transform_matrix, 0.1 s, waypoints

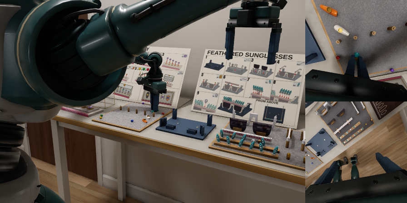R 489 -257 297, 0 0 -100, 0 -100 0, 110. L 548 211 27, 0 0 -100, 7 100 0, 9. Base. Camera -120 -647 376, 58 76 -28, 79 -61 1
right matrix: 1.000 0.000 0.000 0.489 0.000 -1.000 0.000 -0.257 0.000 0.000 -1.000 0.297; gripper: 0.110
left matrix: -0.997 0.071 0.002 0.548 0.071 0.997 0.002 0.211 -0.002 0.002 -1.000 0.027; gripper: 0.009
base: 0.000 0.000 0.000

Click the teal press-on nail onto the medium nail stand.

left matrix: -0.984 0.179 0.003 0.540 0.179 0.984 0.002 0.217 -0.002 0.003 -1.000 0.047; gripper: 0.000
base: 0.000 -0.001 0.000
